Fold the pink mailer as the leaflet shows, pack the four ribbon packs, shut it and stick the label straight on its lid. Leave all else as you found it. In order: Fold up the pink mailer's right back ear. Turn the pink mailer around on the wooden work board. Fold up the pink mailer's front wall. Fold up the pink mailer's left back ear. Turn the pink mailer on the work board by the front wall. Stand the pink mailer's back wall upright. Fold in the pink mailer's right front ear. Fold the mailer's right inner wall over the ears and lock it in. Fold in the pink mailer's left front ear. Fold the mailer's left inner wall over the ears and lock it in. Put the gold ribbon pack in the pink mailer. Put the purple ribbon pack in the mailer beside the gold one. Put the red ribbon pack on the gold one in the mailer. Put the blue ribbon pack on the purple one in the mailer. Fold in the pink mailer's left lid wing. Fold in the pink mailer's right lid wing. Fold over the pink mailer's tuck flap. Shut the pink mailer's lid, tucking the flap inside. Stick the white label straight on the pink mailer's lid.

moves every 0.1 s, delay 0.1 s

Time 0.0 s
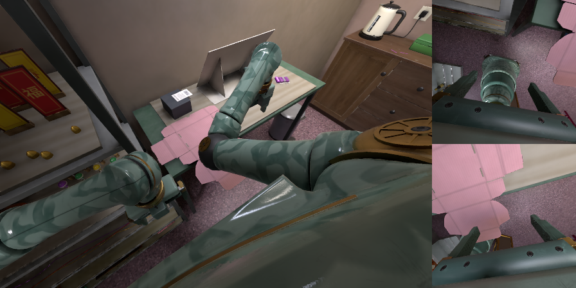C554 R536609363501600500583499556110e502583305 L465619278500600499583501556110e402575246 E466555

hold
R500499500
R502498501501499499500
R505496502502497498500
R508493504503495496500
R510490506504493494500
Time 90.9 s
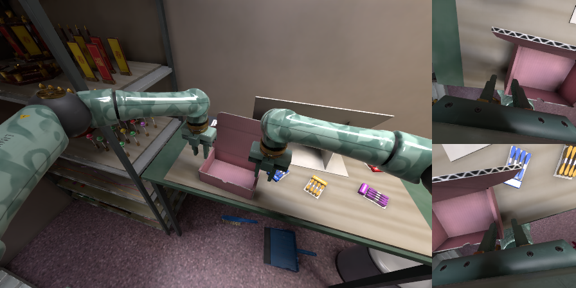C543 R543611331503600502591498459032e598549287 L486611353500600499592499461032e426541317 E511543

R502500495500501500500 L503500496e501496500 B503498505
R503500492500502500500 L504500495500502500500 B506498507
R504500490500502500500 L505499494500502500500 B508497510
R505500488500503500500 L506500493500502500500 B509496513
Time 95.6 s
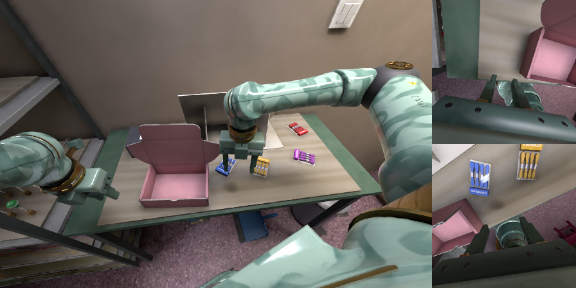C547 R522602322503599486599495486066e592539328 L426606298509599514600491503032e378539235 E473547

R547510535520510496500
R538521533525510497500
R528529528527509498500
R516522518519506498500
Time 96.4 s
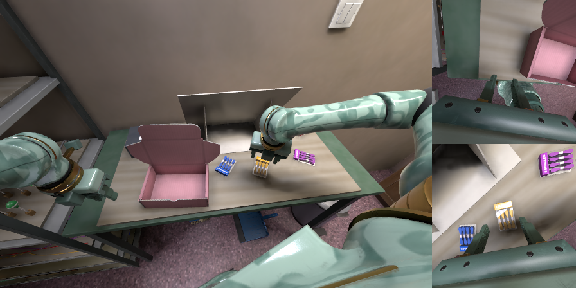C547 R546613340510596527593500464066e609543316 L426606298508599514600491503032e377539235 E473547

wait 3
L500500499
L499500499
hold
L500499499
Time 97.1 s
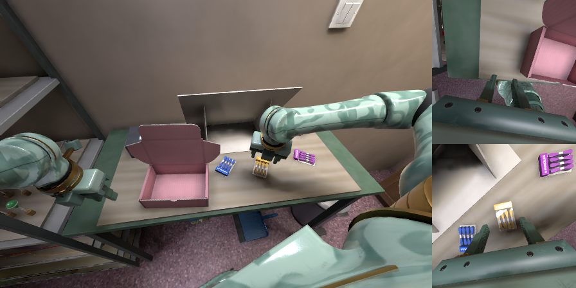C547 R546613340510596527593500464066e609543315 L426606298508599514600491503032e377539235 E473547

hold
hold
R501513501500501500497
R502527503
R502529503500501501500
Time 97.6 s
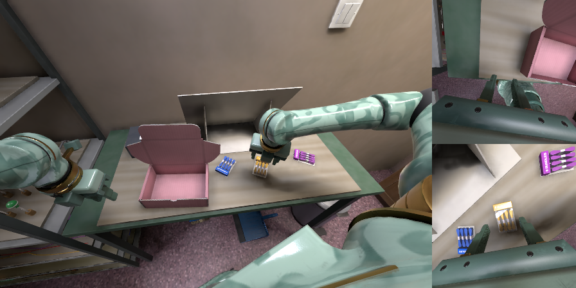C547 R546615341510596527593500464064e609544316 L426606298508599514600491503032e377539235 E473547

R501524502
R501520502
R501517502500500500500
R501510501
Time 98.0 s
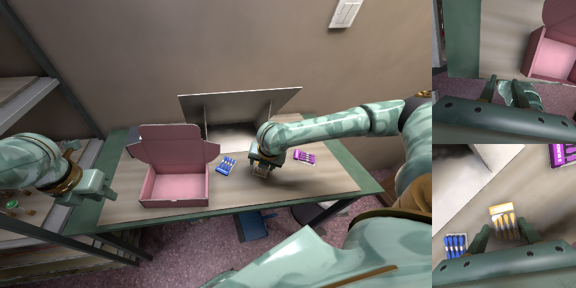C547 R547627342510596527593500463063e607548317 L426606298508599514600491503032e377539235 E473547

hold
hold
hold
hold
hold
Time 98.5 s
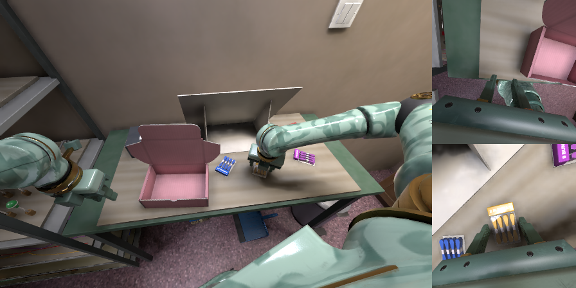C547 R547629342510596527593501463063e606548317 L426606298508599514600491503032e377539235 E473547

hold
R499499500
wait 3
R500499499500500500497
hold
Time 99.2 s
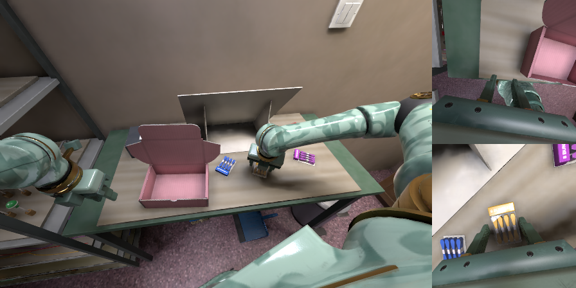C547 R547629343510596527593501463063e606549317 L426606298508599514600491503032e377539235 E473547

hold
R501500500500500500497
hold
R500500500500500500497
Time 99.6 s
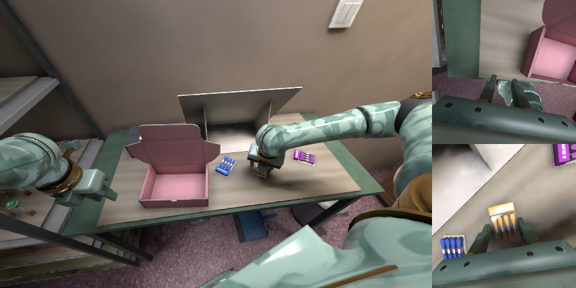C547 R547629343510596527593500463057e606548317 L426606298508599514600491503032e377539235 E473547

hold
R500499499500500500497
R501491499
R501478500
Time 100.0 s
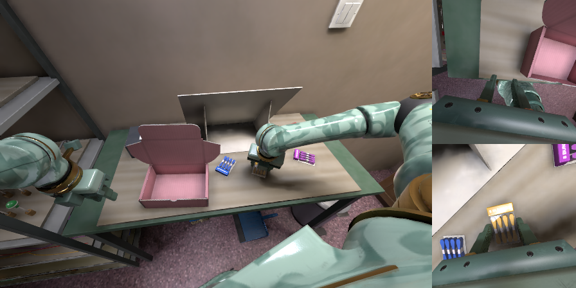C547 R547629343510596527593500463053e606549317 L426606298508599514600491503032e377539235 E473547

R500476500
R500487499
R500496500
hold
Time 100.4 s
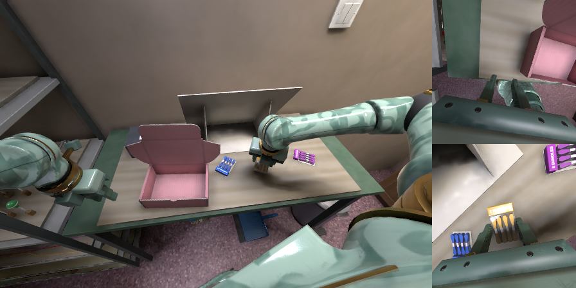C547 R547621343510596527593501463052e608546316 L426606298508599514600491503032e377539235 E473547

hold
R484492485492488499500
R469485470484477498500
R461482466482473498500
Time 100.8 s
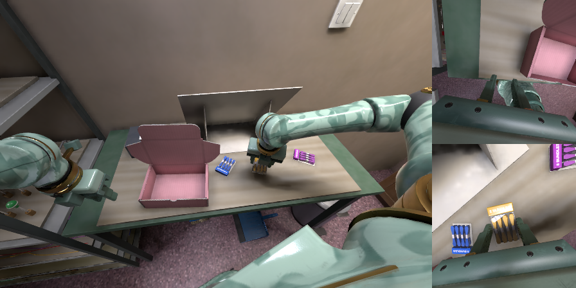C547 R542619338508598520596497474052e607546317 L426606298508599514600491503032e377539235 E473547

R460483467483475498500e467494524
R459483469486478499500e463494524
R457483472489482500500e459493523
R455484475493486501500e457493521
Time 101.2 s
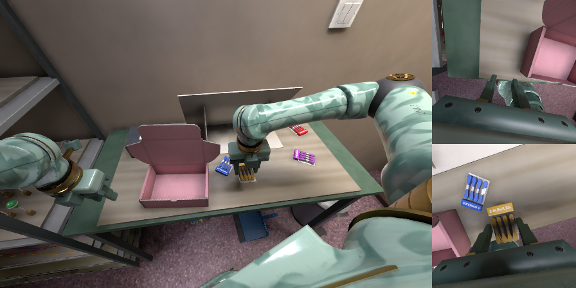C547 R527613327507600502600493506052e594544326 L426606298508599514600491503032e377539235 E473547

R454485478498491502500e455494518
R453487482502496503500
R452488486506501504500
R450491492511505504500
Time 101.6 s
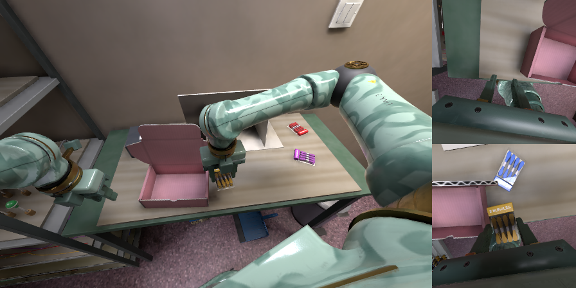C547 R505606317504600500598496520052e574541334 L426606298508599514600491503032e377539235 E473547

R450495497514508504500
R453503505517510504500
R460510510517511504500e452503496
R475508508512507503500
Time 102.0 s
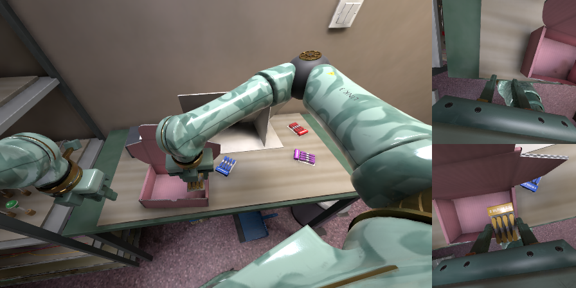C547 R484606317501598521600498507052e549537336 L426606298508599514600491503032e377539235 E473547

R490504504505503502500
hold
hold
hold
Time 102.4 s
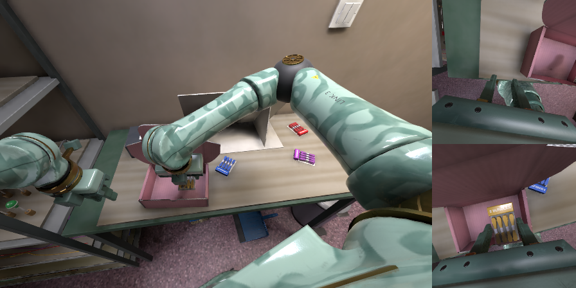C547 R479607318500596528600500502052e541538335 L426606298508599514600491503032e377539235 E473547

hold
R499516505501500500500
R499532509501501501500
R499538506 L500500500
R500536502
